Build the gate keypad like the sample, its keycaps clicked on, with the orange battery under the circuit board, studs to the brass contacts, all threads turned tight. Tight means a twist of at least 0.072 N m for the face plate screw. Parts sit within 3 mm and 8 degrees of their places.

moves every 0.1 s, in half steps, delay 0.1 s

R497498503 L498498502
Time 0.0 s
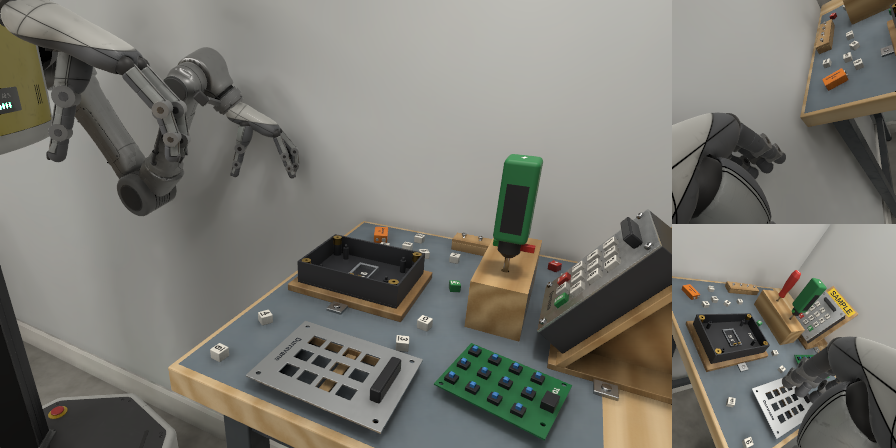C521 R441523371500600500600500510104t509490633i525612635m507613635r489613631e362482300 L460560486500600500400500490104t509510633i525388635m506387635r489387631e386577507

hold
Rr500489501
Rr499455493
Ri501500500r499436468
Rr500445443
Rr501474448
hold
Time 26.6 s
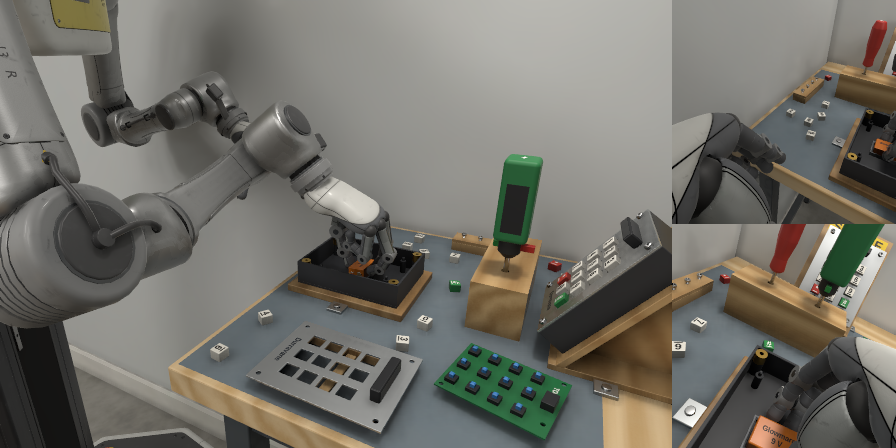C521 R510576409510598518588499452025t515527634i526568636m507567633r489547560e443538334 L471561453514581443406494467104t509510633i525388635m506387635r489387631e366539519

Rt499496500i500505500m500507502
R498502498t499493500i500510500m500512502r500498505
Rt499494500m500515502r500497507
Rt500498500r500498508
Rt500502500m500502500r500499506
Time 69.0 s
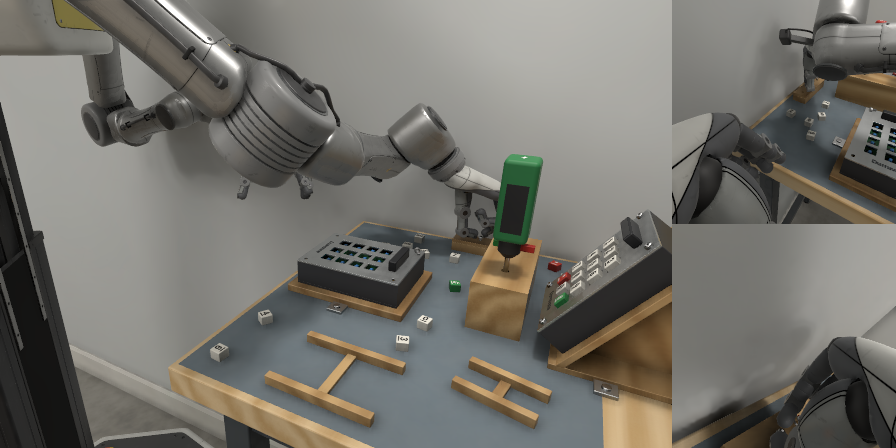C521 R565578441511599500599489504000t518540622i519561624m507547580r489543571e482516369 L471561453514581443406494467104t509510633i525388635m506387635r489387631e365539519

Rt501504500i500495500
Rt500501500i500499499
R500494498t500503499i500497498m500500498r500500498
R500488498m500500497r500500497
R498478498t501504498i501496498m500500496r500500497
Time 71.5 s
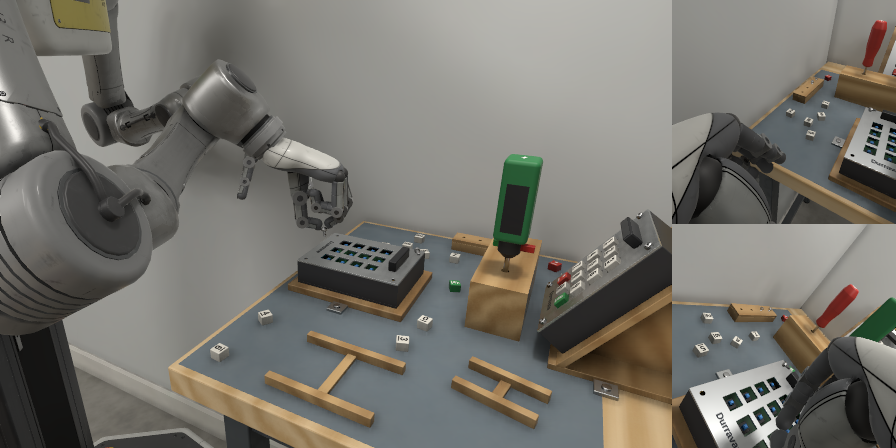C521 R493562408511599501599489504000t518541623i520559624m507547574r489544566e450530321 L471560453514581443406494467104t509510633i525388635m506387635r489387631e366539519

R473526488e477504487
R487518495e489502494
hold
hold
hold
hold
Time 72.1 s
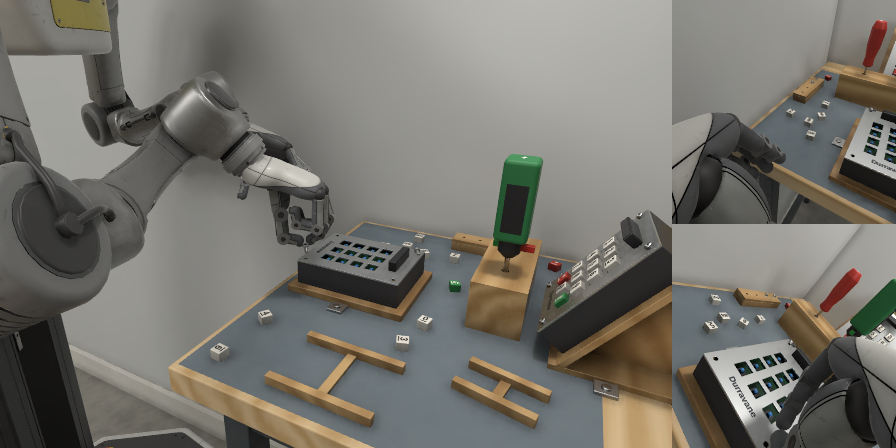C521 R488567405511599500599489504000t518541623i520559624m507547574r489544566e444530318 L471561453514581443406494467104t509510633i525388635m506387635r489387631e366539519

R498498500
R498498502
hold
R498498500
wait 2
R498504498
R500512498
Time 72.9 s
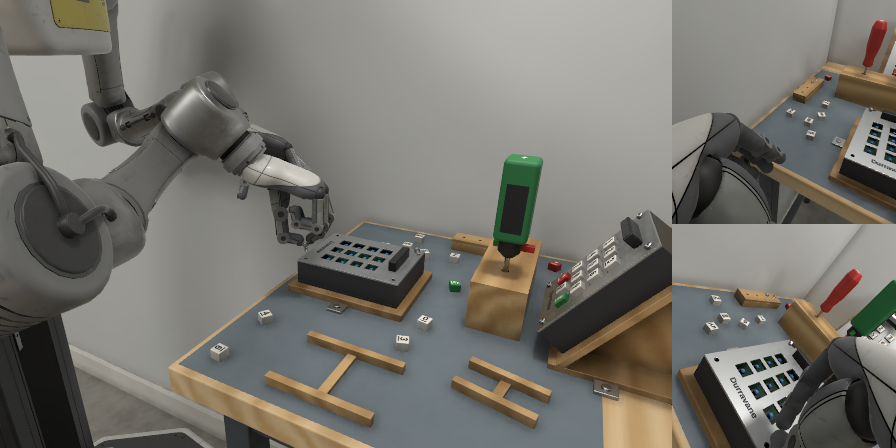C521 R488566406511599500599489504000t518541623i520559624m507547574r489544566e444530318 L471561453514581443406494467104t509510633i525388635m506387635r489387631e366539519

R500512498
R498510498
R498510498
R498508500
R498506500t500505498i500497499r500500499
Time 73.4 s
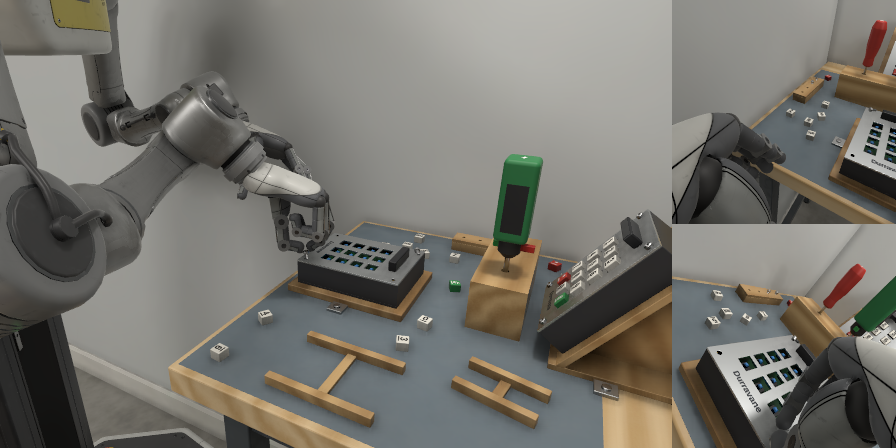C521 R488569405511599500599489504000t518541623i520559624m507547574r489544566e443531318 L471560453514581443406494467104t509510633i525388635m506387635r489387631e366539519

hold
hold
R500500498
R498496498
R497498497
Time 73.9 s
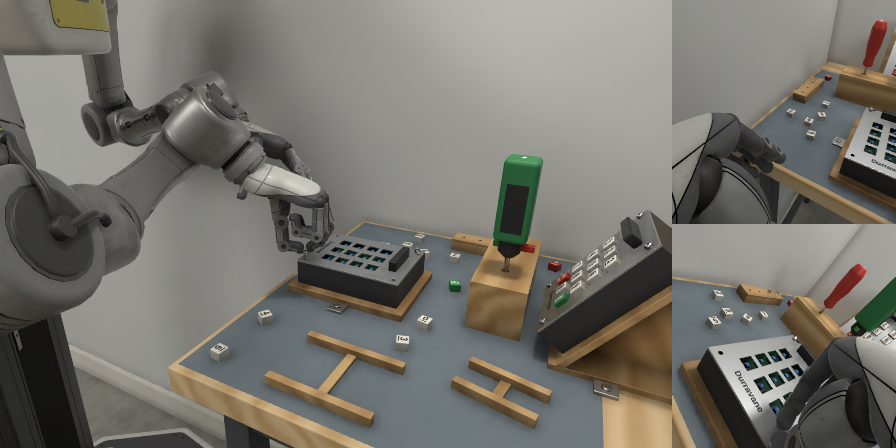C521 R488570406511599500599489504000t518541623i519559624m507547574r489544565e443531318 L471561453514581443406494467104t509510633i525388635m506387635r489387631e366539519

R499500494
R499500496
R500500502
R501500506
hold
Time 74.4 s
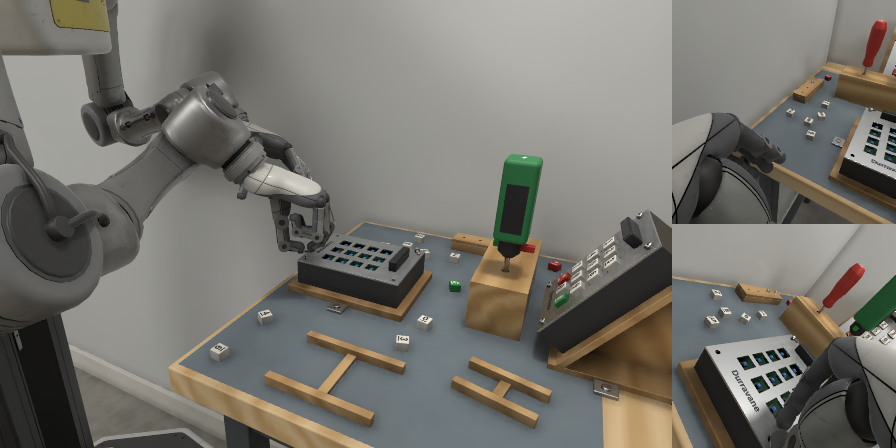C521 R488569405511599500599489504000t518541622i519560624m507547574r489544565e443531317 L470560453514581443406494467104t509510633i525388635m506387635r489387631e366539519

R497500505
R495500503
R492500500
R491498498
R495498495
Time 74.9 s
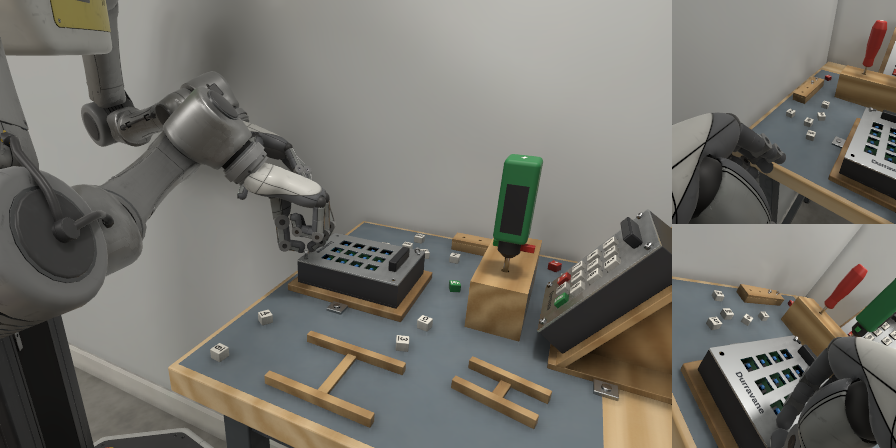C521 R488570406511599500599489504000t518542622i519560624m507547574r489544565e442531318 L471561453514581443406494467104t509510633i525388635m506387635r489387631e366539519

R499500494
R501500494
R501500496
R502500500e508496500
R501500504t500503499i501495498e509498502
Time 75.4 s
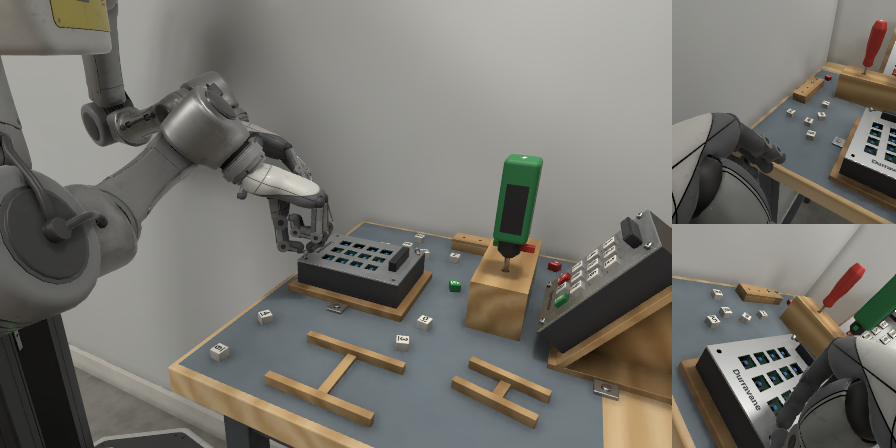C521 R488569405511599500599489504000t518542622i519560625m507547574r489544565e442531317 L471561453514581443406494467104t509510633i525388635m506387635r489387631e366539519

R499502504
R498504500
R498504498
Rt499503500
Rt499503500
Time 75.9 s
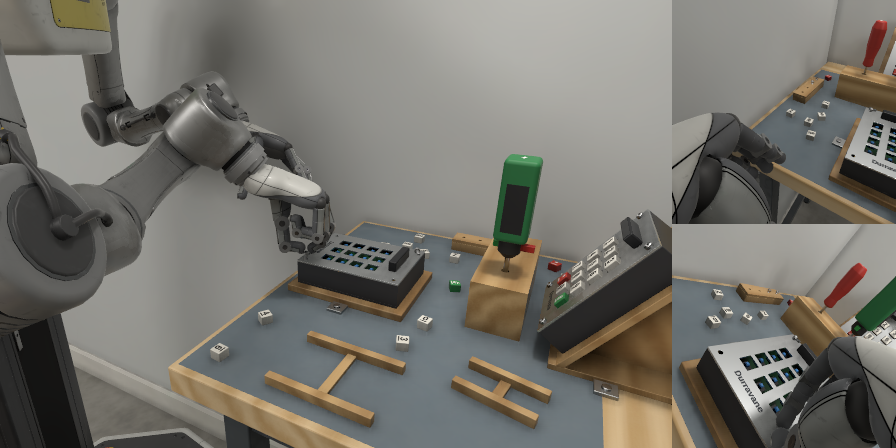C521 R488570405511599500599489504000t518542622i519560625m507547574r489544565e443531318 L471561453514581443406494467104t509510633i525388635m506387635r489387631e366539519

Rt499503500
Rt499503499
R498498500
R498496500
R500496500
